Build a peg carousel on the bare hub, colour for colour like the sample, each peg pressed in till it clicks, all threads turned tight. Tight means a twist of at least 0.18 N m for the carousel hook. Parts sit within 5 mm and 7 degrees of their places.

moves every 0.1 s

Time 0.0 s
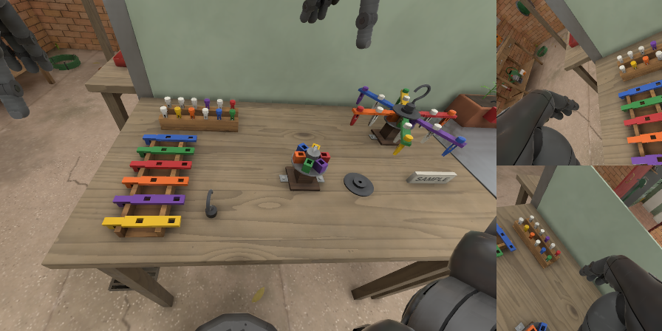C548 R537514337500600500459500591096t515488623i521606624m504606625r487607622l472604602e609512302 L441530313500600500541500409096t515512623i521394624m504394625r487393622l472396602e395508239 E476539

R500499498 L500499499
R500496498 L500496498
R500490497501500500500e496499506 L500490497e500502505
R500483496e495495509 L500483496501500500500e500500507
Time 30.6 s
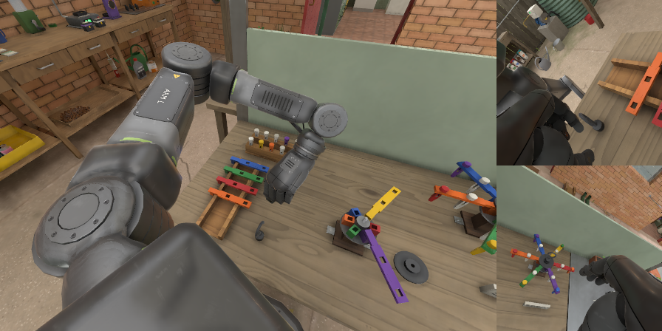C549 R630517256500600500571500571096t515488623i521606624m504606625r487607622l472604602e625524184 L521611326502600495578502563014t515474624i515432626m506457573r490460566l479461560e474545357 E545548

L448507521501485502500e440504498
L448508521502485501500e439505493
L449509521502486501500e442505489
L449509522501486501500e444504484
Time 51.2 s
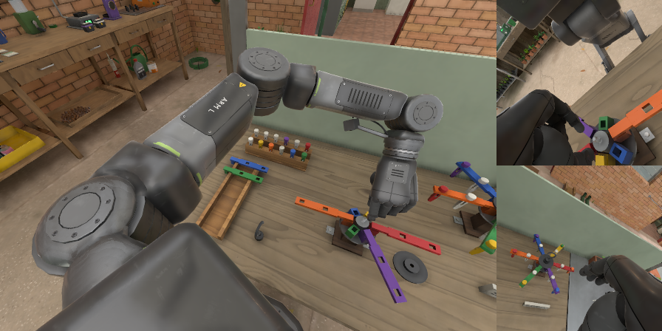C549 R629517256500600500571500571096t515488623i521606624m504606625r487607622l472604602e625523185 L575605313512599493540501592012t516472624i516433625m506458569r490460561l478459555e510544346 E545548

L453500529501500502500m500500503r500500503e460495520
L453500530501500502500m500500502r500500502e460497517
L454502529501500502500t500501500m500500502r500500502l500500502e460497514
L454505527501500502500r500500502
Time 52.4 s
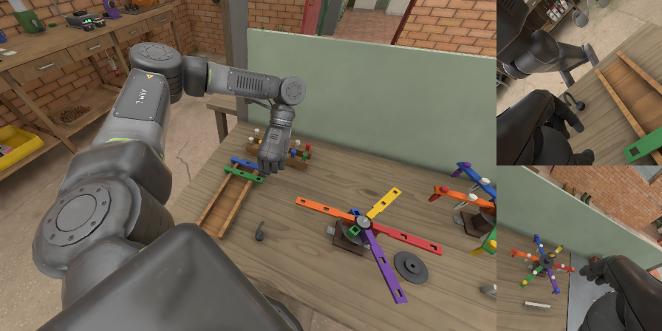C549 R630517256500600500571500571096t515488623i521606624m504606625r487607622l472604602e625523184 L516613350504600497541501591014t515474624i515433626m506456574r490460566l479461560e459544356 E545548

L456508527e470504495
L456510528501500502500e472504494
L456511528501500502500e476504494
L457512527502500502500
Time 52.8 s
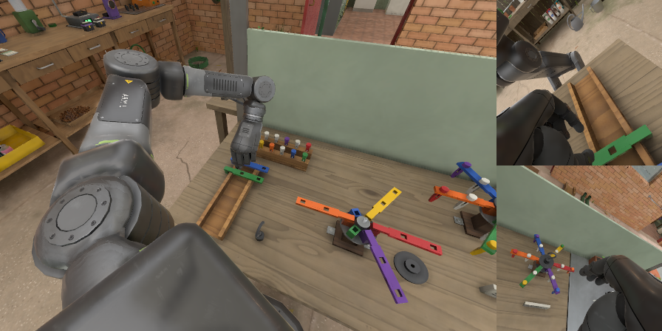C549 R630517256500600500571500571096t515488623i521606624m504606625r487607622l472604602e625524184 L497618363502600498541501591014t515474624i515433626m506456574r490460566l479461560e446546354 E545548

L460515524502500502500
L467517519501500502500
L480518512
L492517505
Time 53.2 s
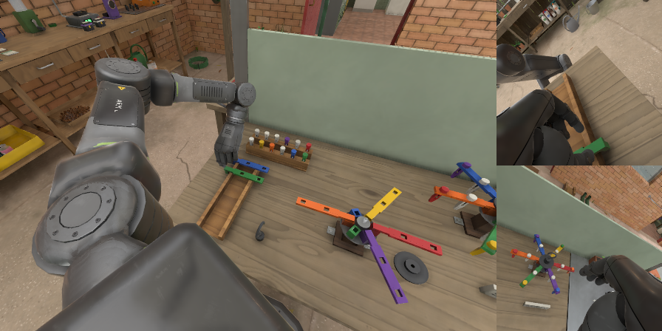C549 R630517256500600500571500571096t515488623i521606624m504606625r487607622l472604602e626524184 L485626370500600499540500591014t515474624i515433626m506456574r490460566l479461560e441549352 E545548

L499510501
L501503499
hold
hold
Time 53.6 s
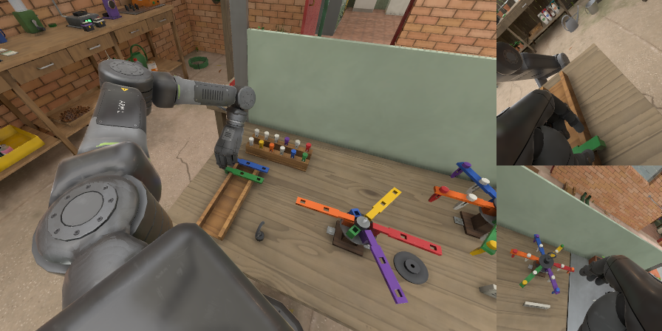C549 R630517256500600500571500571096t515488623i521606624m504606625r487607622l472604602e625524184 L485628370500600500541500591014t515474624i515433626m506456574r490460566l479461560e441550352 E545548

hold
hold
hold
L501499499
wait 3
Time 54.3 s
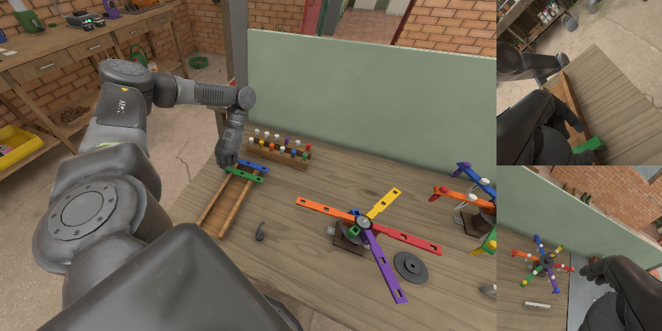C549 R630517256500600500571500571096t515488623i521606624m504606625r487607622l472604602e625524184 L485628370500600500541500591014t515474624i515433626m506456574r490460566l479461560e442550352 E545548

L499506499
L499514499
L500516500
L500513500t500498500i500503500
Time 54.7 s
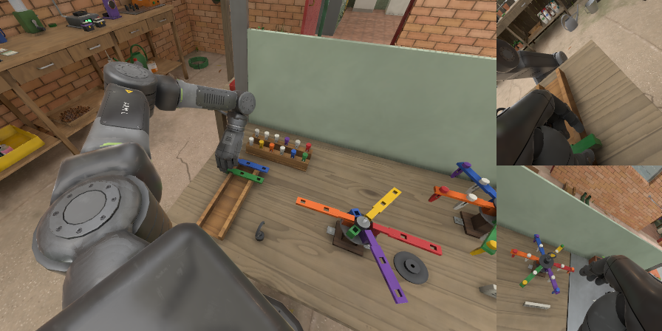C549 R630517256500600500571500571096t515488623i521606624m504606625r487607622l472604602e625524184 L485633370500600500541500591014t515474624i515433626m506456574r490460566l479461560e443552353 E545548

L500508499t500496500i500505500
L500504499i500505500
Lt500496500i500506500
Lt500497500i501506500
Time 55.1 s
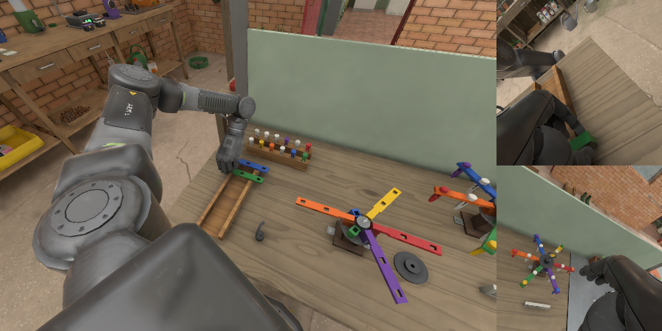C549 R630517256500600500571500571096t515488623i521606624m504606625r487607622l472604602e625524184 L485635370500600500541500591007t515470624i515439626m506456574r490460566l479461560e444553353 E545548

Lt500497500i501506500
Li500504498
Lt501490497i502511496m500500498r500499498l500499498
L500498499t502482494i503517493m500500497r500500497l500500497
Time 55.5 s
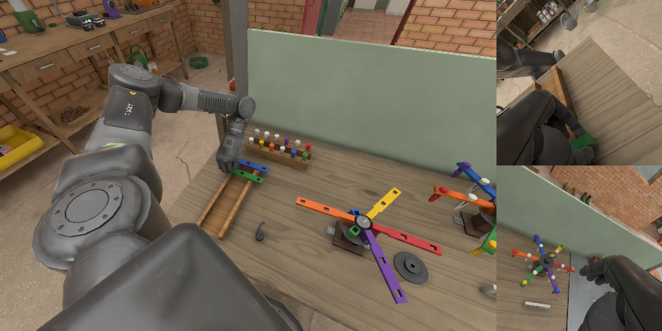C549 R630517256500600500571500571096t515488623i521606624m504606625r487607622l472604602e625524184 L485635370500600500541500591005t515469624i516442625m506456574r490460566l479461559e444553353 E545548

L500490499t502480493i503518493m500500497r500500497l501500497e499493500
L500479499t502480493i503519492m500500497r500500497l501500497
L502467498500498500500m500500497r500500497
L505460496500494500500m500500497r500500497l500500498
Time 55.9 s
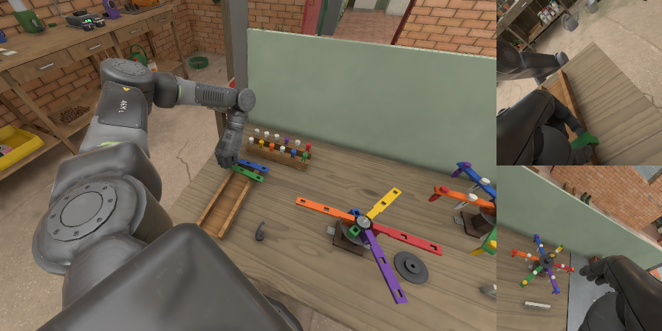C549 R630517256500600500571500571096t515488623i521606624m504606625r487607622l472604602e625524184 L485627370500600500540500592003t515467624i516442625m507456570r490460562l479461555e441549352 E545548

L513465489500481501500m500500497r500500497l500500498
L523475482500467501500
L528483478499461501500m500500497r500499497l500499498
L530486477499459501500e485497494
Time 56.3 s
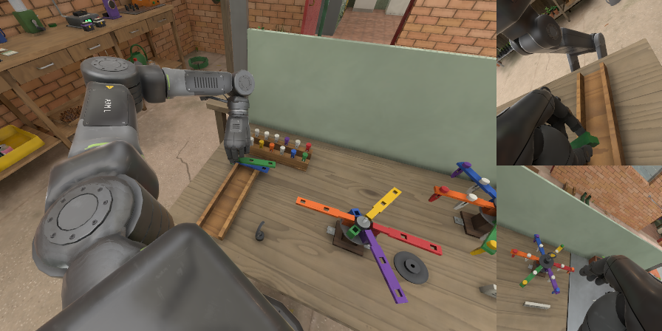C549 R630517256500600500571500571096t515488623i521606624m504606625r487607622l472604602e625524184 L494615363499600500500500600003t515467624i516442625m507456567r490460558l479460553e436548350 E545548

L530489477499458501500m500500497l500499498e482497492
L530489476500457501500e480499490
L530490476500457501500m500499498r499499499l500499499
L529491477500458501500
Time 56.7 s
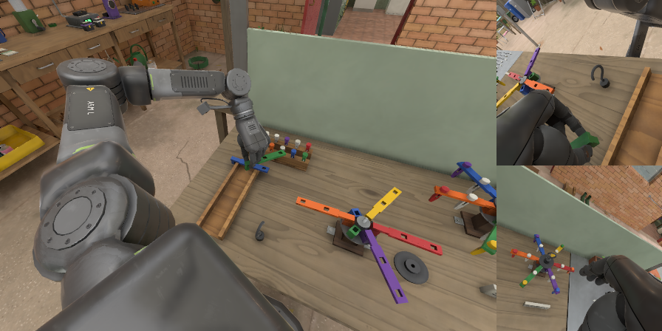C549 R630517256500600500571500571096t515488623i521606624m504606625r487607622l472604602e625523184 L507611354497600498441499581004t515467624i516442625m507455564r490459557l478459551e429547346 E545548

L529493477501459501500
L529494478501460501500r500498499
L527495480501462501500
L524496482501466501500
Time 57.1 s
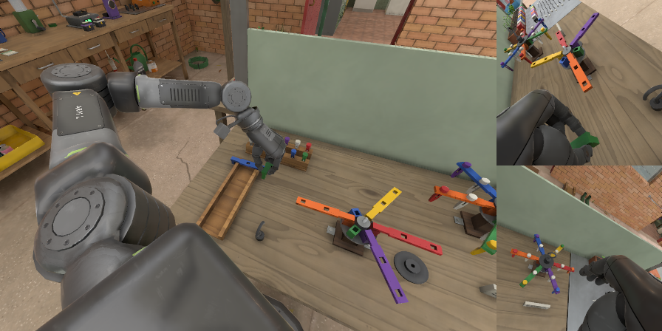C549 R630517256500600500571500571096t515488623i521606624m504606625r487607622l472604602e626524184 L518609345495600497406496534004t515467624i516442625m507455563r490457556l478459551e424547343 E545548

L523496482501469501500
L522496482501470501500e514492507
L522496483501470502500
L522495483501469502500
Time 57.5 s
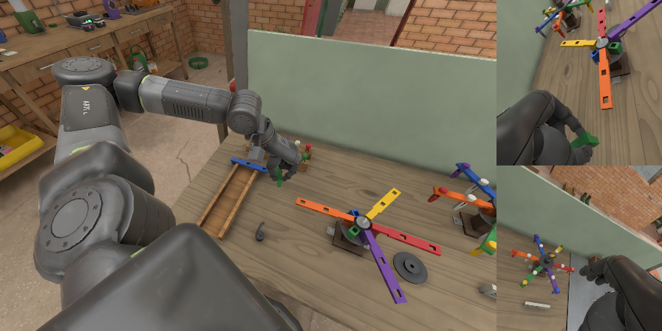C549 R630518256500600500571500571096t515488623i521606624m504606625r487607622l472604602e626524184 L528608337494600496401494490004t515467624i516442625m507455563r490457556l478459551e430545347 E545548

L523496483501468502500
L524496483502466502500
L526495481502463502500
L528495479502460502500e584486513
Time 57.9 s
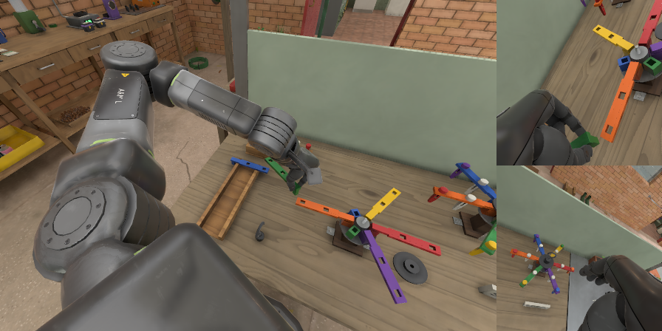C549 R630518256500600500571500571096t515488623i521606624m504606625r487607622l472604602e626524184 L538606330493600495418491443004t515467624i516442625m507455563r490457556l478459551e452542355 E545548

L530495478502459502500e594484503
L530495478503458503500e595488493
L530495477503457504500e591493483
L529496476502458504500e582487473
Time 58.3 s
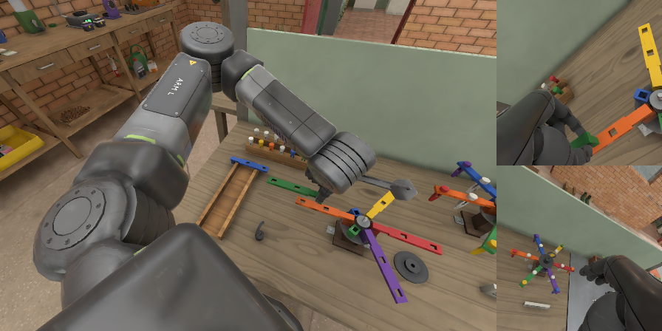C549 R630516256500600500571500571096t515488623i521606624m504606625r487607622l472604602e625523185 L550603320492599494467492406004t515467624i516442625m507455563r490457556l478459551e491535353 E545548

L529496476503458504500e575474462
L529495477504458504500e565476458
L527498477503459504500e555489458
L527498479503460504500e547491457
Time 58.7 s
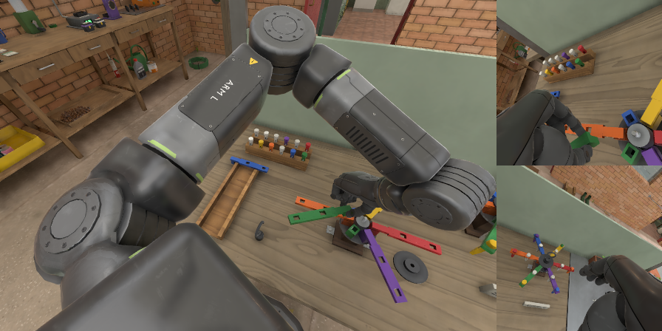C549 R630517256500600500571500571096t515488623i521606624m504606625r487607622l472604602e625524185 L563603310490599493528496404004t515467624i516442625m507455563r490457556l478459551e519528337 E545548

L521504484503468503500e535499466
L513512489502479501500e522515482
L506517494500489500500e511521495
L501517499e505520501
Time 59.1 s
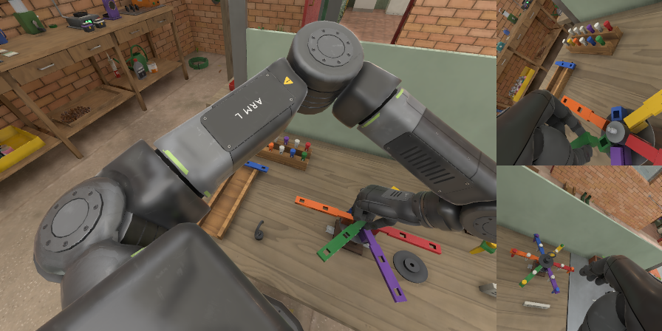C549 R629517256500600500571500571096t515488623i521606624m504606625r487607622l472604602e624523185 L570607305489599492560500420004t515467624i516442625m507455563r490457556l478459551e530532327 E545548

L499510500e502514502
L498504500500500500500
hold
Lt503481493i503518493
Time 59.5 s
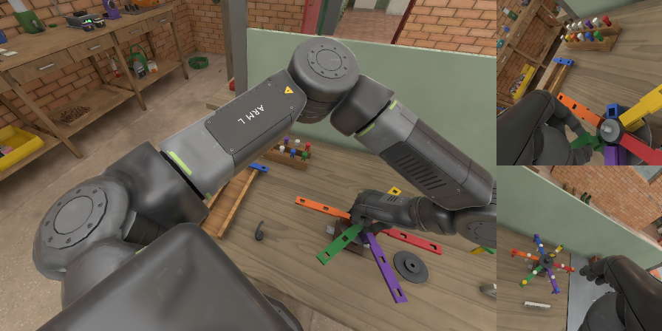C549 R629517256500600500571500571096t515488623i521606624m504606625r487607622l472604602e625523185 L570610305489599492560500420004t515467624i516442625m507455563r490457556l478459551e530536328 E545548

L499499500
hold
hold
L497500501
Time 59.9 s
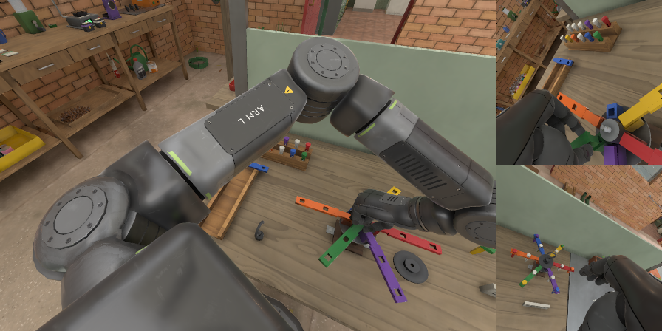C549 R629517256500600500571500571096t515488623i521606624m504606625r487607622l472604602e625523185 L570610305489599492560500420004t516467624i516442625m507455563r490457556l478459551e530536328 E545548

hold
hold
hold
L499499501501501500500
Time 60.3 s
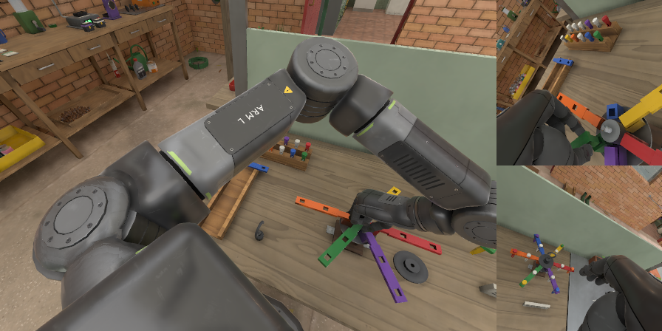C549 R629517256500600500571500571096t515488623i521606624m504606625r487607622l472604602e625523185 L570611305489599492560500420004t516467624i516442625m507455563r490457556l478459551e530536328 E545548

L498500501502503500500
L498503500
L498506500
L499509500
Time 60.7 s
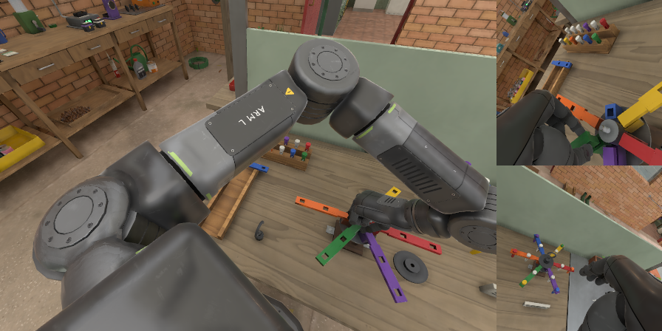C549 R629517256500600500571500571096t515488623i521606624m504606625r487607622l472604602e625523185 L570612305489599494558502418004t516467624i516442625m507455563r490457556l478459551e530536328 E545548

L499510500e501511501
L498511500e501512501
L498510500e501511501
L499506500e502507499
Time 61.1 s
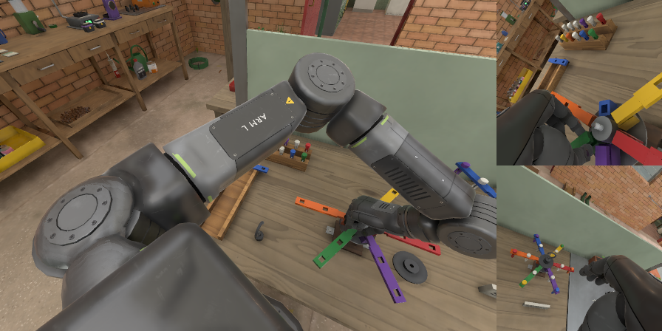C549 R630517256500600500571500571096t515488623i521606624m504606625r487607622l472604602e625524185 L570617306489599494558502418004t516467624i516442625m507455563r490457556l478459551e531541328 E545548

Le501501499
hold
hold
Lt502486496i503515495
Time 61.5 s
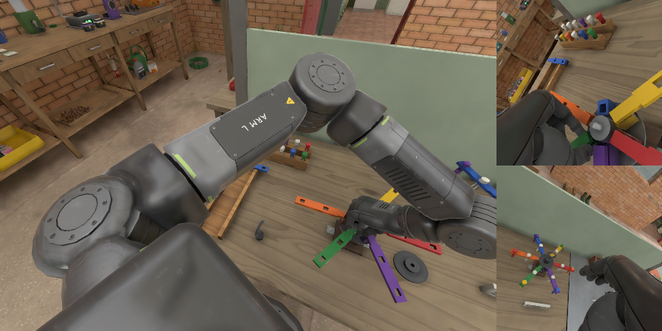C549 R630517256500600500571500571096t515488623i521606624m504606625r487607622l472604602e625523185 L570617306489599494558502419004t516467624i516441625m507455563r490457556l478459551e531541328 E545548

L499499500t501495499i501505499
Lt500501500i499500500
L499498500t500501500i499499500
L498490500t500502500i500498500
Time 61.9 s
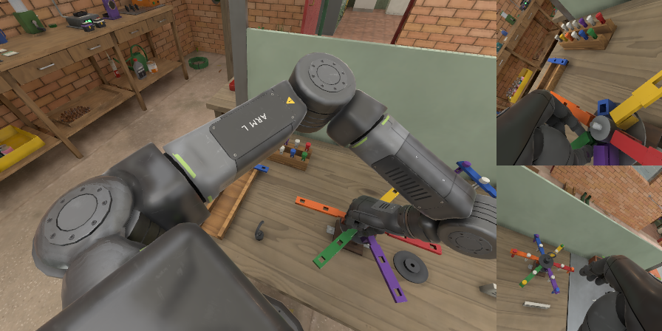C549 R630517256500600500571500571096t515488623i521606624m504606625r487607622l472604602e625523185 L570617306489599494558502418006t516468624i515440626m507455563r490457556l478459551e531541328 E545548

L497481501500502500500t500502500e497482500
L491475507499511499500t500505500i500493499m500500502r500501501l500501501e489467504
L483476515498522498500i499494499m500499504r500501502l501502503
L476485522497532497500m500501505r500502506l501502505
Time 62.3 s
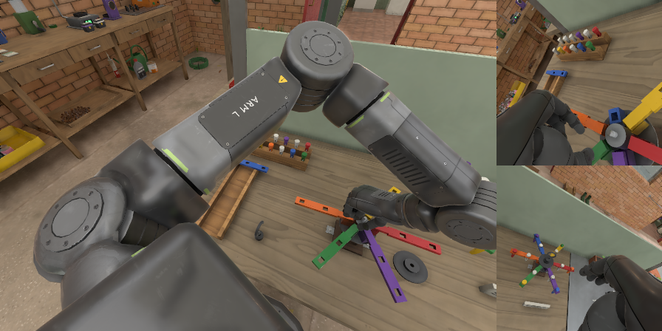C549 R629517256500600500571500571096t515488623i521606624m504606625r487607622l472604602e624523185 L566609309489599494544500410013t516473624i515434625m507454565r490458557l478460552e525530331 E545548

L473493526496538496500m500502507r500501504
L471499527496541497500r500503504
L471500526497541497500t499500500m499501504r500502503l500500502
L472501525497540497500r500501503
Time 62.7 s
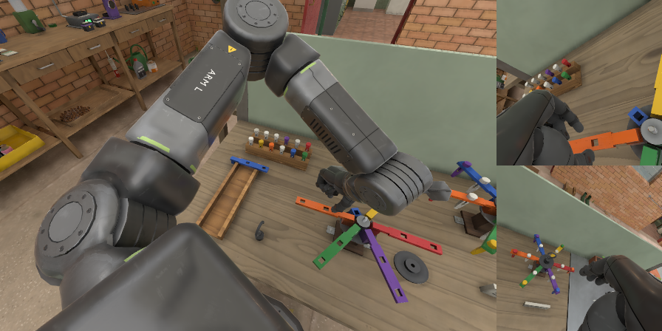C549 R629517256500600500571500571096t515488623i521606624m504606625r487607622l472604602e625523185 L555607320491599495486493401014t515474624i515432625m507457572r490461563l479461556e503525345 E545548

L471501525497541497500m500500502l500500502
L471502525498541497500r500499502
L471502525498540497500l500500502e413510511
L472503525498539497500e413512502
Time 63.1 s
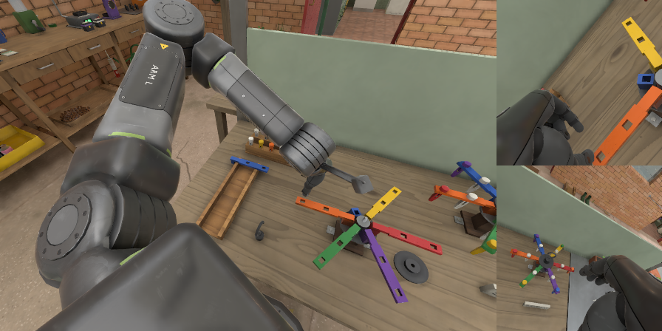C549 R630517256500600500571500571096t515488623i521606624m504606625r487607622l472604602e625523184 L544609331492600496431492428014t515474624i515432625m507457574r490460565l478461559e468528354 E545548

L474503524498537498500r500500501e423513494
L477503522498534498500e439513489
L481502518499529498500l501500500
L483502516499526498500
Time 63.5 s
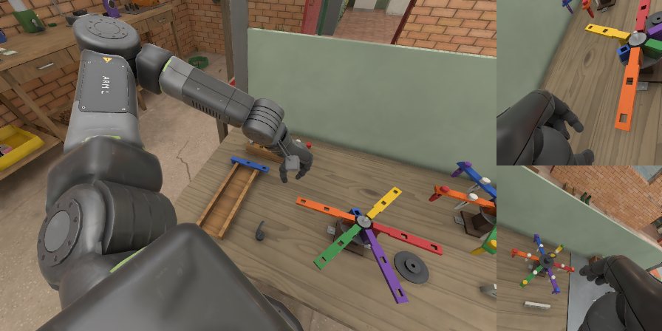C549 R630517256500600500571500571096t515488623i521606624m504606625r487607622l472604602e626523184 L534610340494600496405493470014t515474624i515432625m507457574r490460566l478461560e442533350 E545548

L484502516499526498500e470516491
L483502517499526498500e475522492
L482503517500526499500e481521494
L482503517500528499500e488520497
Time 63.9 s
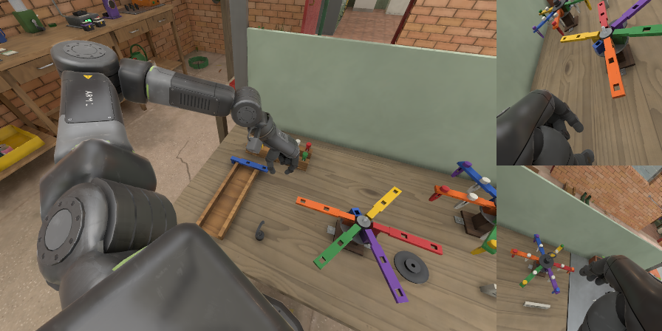C549 R630517256500600500571500571096t515488623i521606624m504606625r487607622l472604602e625523184 L527611347495600497400495507014t515474624i515432625m507457574r490460566l479461559e431541347 E545548

L480503518499531499500e494516499
Re500500501 L478503520499533499500e500514501
L477503522499537498500
L475504524499540498500
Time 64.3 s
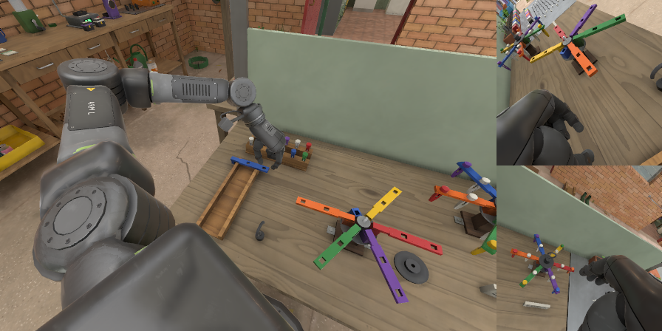C549 R630517256500600500571500571096t515488623i521606624m504606625r487607622l472604602e625523184 L517613356496600498415498553014t515474624i515432625m507457574r490460566l479461559e430547347 E545548

L474505525499541498500
L473506525500542498500
L473507526500542498500
L473508525500542499500e529499511
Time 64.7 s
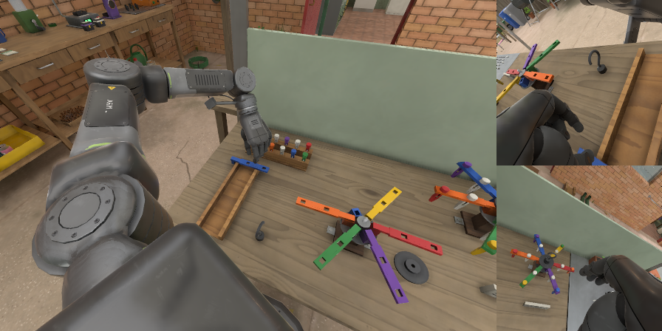C549 R630517256500600500571500571096t515488623i521606624m504606625r487607622l472604602e625524184 L506616367499600498460501592014t515474624i515432625m507457574r490460566l479461559e439549351 E545548

L473508526501542500500
L474508526501542500500
L475512524501539500500
L477514521502535500500
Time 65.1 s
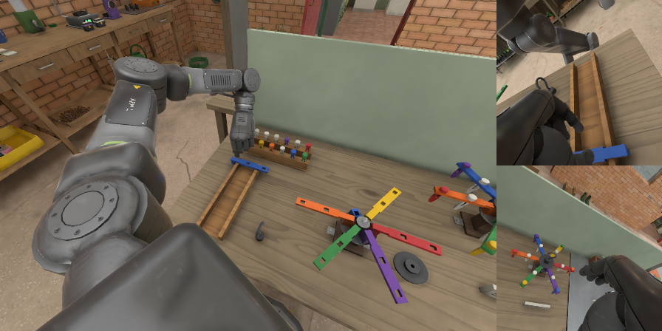C549 R630517256500600500571500571096t515488623i521606624m504606625r487607622l472604602e625524184 L494621378500600498519502598014t515474624i515432625m507457574r490460566l479461559e449550354 E545548

L484517514502524500500
L492518506501512501500
L497512502
L500504500
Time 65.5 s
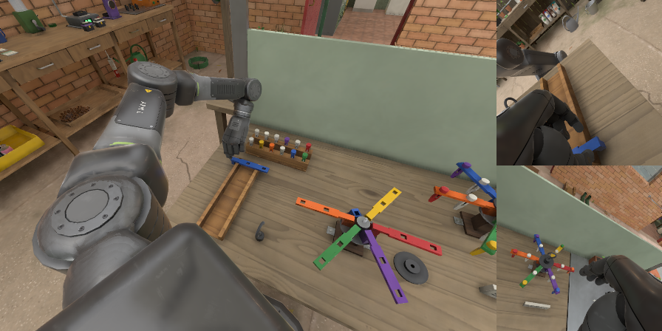C549 R630517256500600500571500571096t515488623i521606624m504606625r487607622l472604602e625524184 L490628382500600499541501591014t515474624i515432625m507457574r490460566l479461559e453553355 E545548

hold
L500499499501500500500
hold
hold
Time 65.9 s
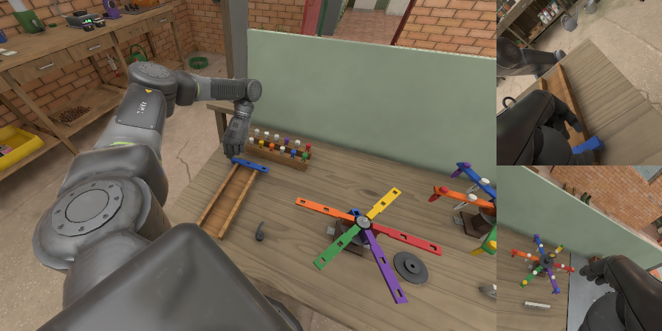C549 R630517256500600500571500571096t515488623i521606624m504606625r487607622l472604602e625524184 L490628382500600500541500591014t515474624i515432625m507457574r490460566l479461559e453553355 E545548

L500505500e504498501
L500511499e506502502
L500514499
L500513499t500499500i500501500
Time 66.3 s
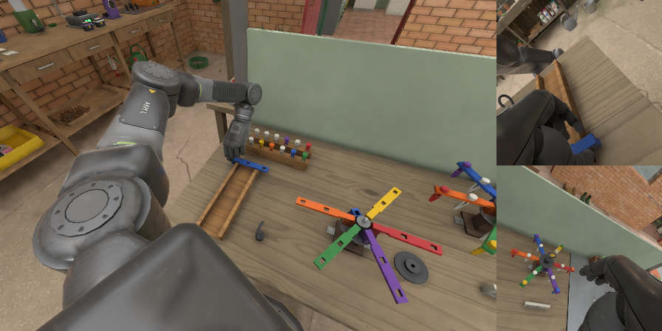C549 R630517256500600500571500571096t515488623i521606624m504606625r487607622l472604602e625524184 L490632382500600500541500591014t515474624i515432625m507457574r490460566l479461559e454553355 E545548

L500509499t500496500i500504500
L499504499
L500501499t500497500i500504500
Lt500497500i500504500
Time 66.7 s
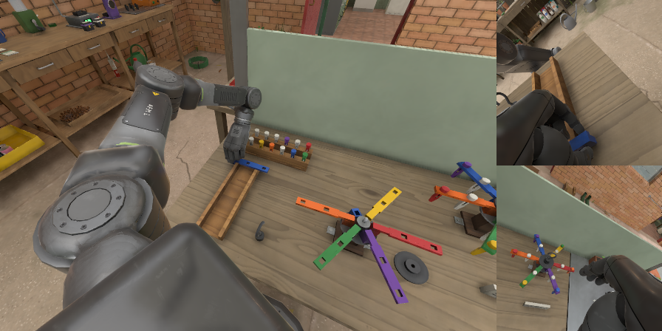C549 R630517256500600500571500571096t515488623i521606624m504606625r487607622l472604602e625524184 L490635382500600500541500591009t515470624i515436625m507457574r490460566l479461559e455555355 E545548

Lt500497500i500504500
Lt500497500i501505500
Lt500497500i501505500
L499497499t501495499i501505498
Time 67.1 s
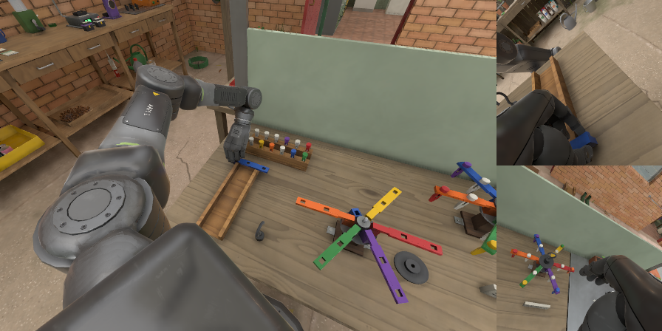C549 R630517256500600500571500571096t515488623i521606624m504606625r487607622l472604602e625524184 L490635382500600500541500591005t515468624i516440626m507457574r490460566l479461559e455555355 E545548

L499491499t501488496i502512495m500500497r500500497l500500498
L500482499t502480493i503518493
L502470498500499500500t502481493m500500497r500500497l501500497
L504462495500497500500i503518493m500500497r500500497
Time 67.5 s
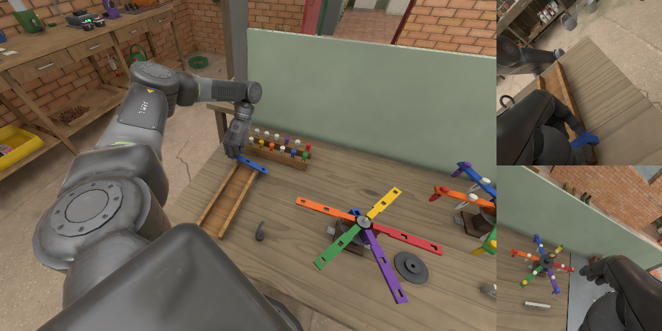C549 R630517256500600500571500571096t515488623i521606624m504606625r487607622l472604602e625524184 L490628382500600500540500592002t515466624i516441625m507457571r490460563l479461557e453552355 E545548

L516464487501488500500m500500497r500500497l501499498e491486498
L529472477501479500500m500500497r500500497l500500498e495488499
L538479470501474500500e496492499
L541484468502471500500m500500497r500499497l500500498e493496498
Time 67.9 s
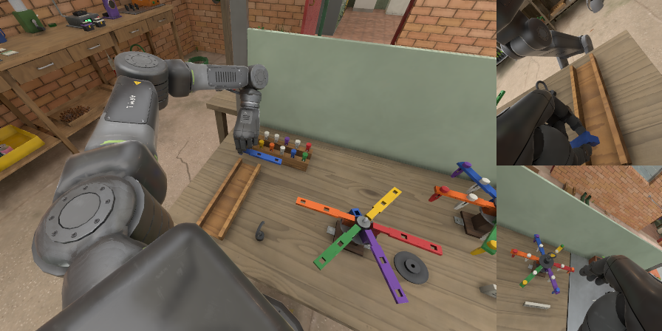C549 R630517256500600500571500571096t515488623i521606624m504606625r487607622l472604602e625524184 L501616374500600502515498599002t515466624i517441625m507457567r490460560l479461555e450547355 E545548

L542486467502470499500e493495498
L543488467502469498500m500500497l500499498
L543489467502469498500t503482494m500499498r499499498
L543492466501469498500
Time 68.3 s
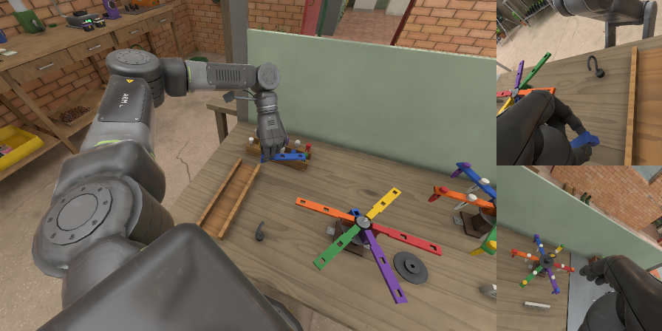C549 R630517256500600500571500571096t515488623i521606624m504606625r487607622l472604602e625524184 L520611360499600505470495595002t515466624i517441625m507456564r490459557l479460552e448546354 E545548

L543492466501470498500m500499499r500499499l500499499e500495500
L543493467502470497500e503492501
L544493467503469497500e508490501
L543494467503469497500r499498499l500499499e514487502
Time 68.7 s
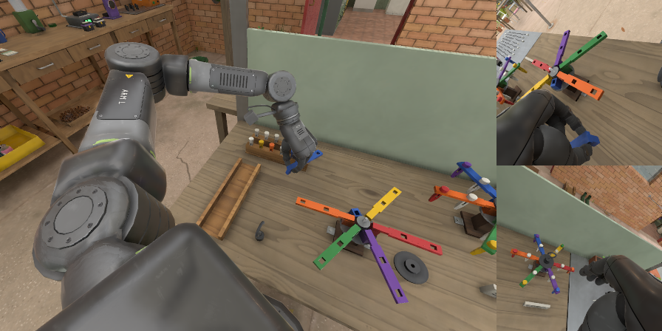C549 R630517256500600500571500571096t515488623i521606624m504606625r487607622l472604602e625524184 L538608346498600507432493573003t515466624i517441625m507455563r490458556l478459551e450542354 E545548

L542493468502470497500e520484503
L539494470502472497500e527480502
L537495472502474496500
L535497472502476497500
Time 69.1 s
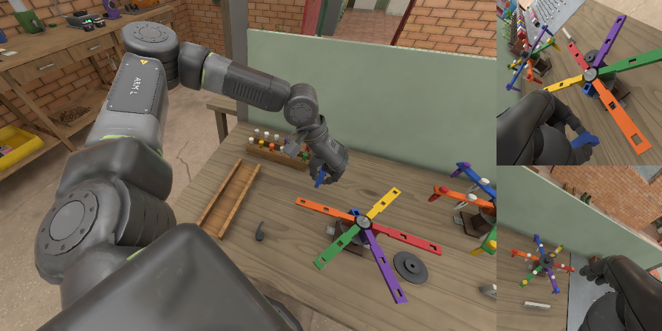C549 R630517256500600500571500571096t515488623i521606624m504606625r487607622l472604602e625524184 L555606334498600510408494538003t515466624i517441625m507455563r489457556l478458551e461534355 E545548

L535494473502477497500e539492500
L534496473502475497500e543500499
L535497473502474496500
L529501478502479496500
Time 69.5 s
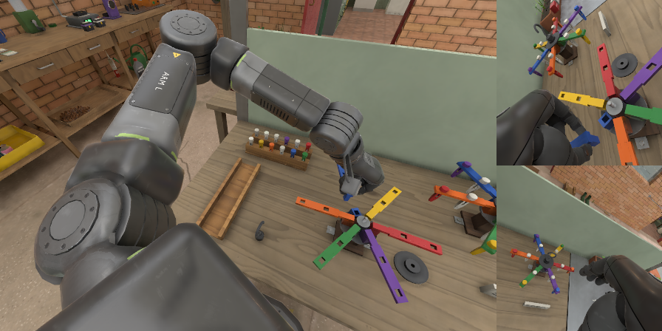C549 R630517256500600500571500571096t515488623i521606624m504606625r487607622l472604602e625523184 L570604322498599512400497503003t515466624i517441625m507455563r489457556l478458551e481532354 E545548

L519509484501486497500
L510514492500492498500
L503515497500496499500
L498510500
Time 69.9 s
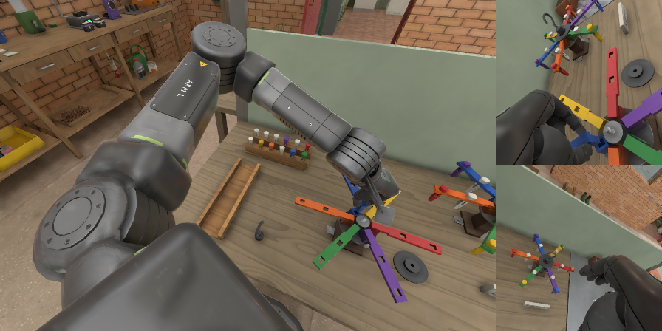C549 R630517256500600500571500571096t515488623i521606624m504606625r487607622l472604602e625523185 L576610318498599513401500489003t515466624i517441625m507455563r489457556l478458551e490537353 E545548

hold
Lt504482494
hold
hold
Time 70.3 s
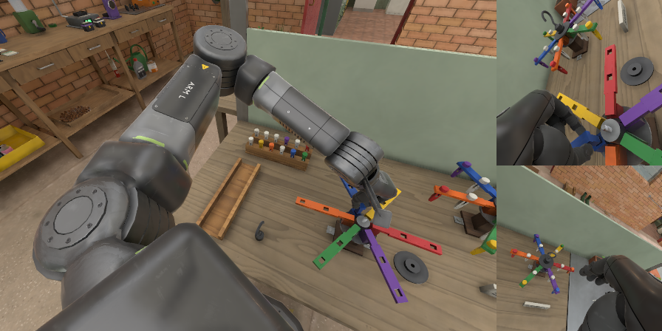C549 R630517256500600500571500571096t515488623i521606624m504606625r487607622l472604602e625523184 L576611318498599513401500489003t517466624i517441625m507455563r489457556l478458551e491537353 E545548

hold
L500499499504499500500
L500500499507499500500
L500503499506499500500
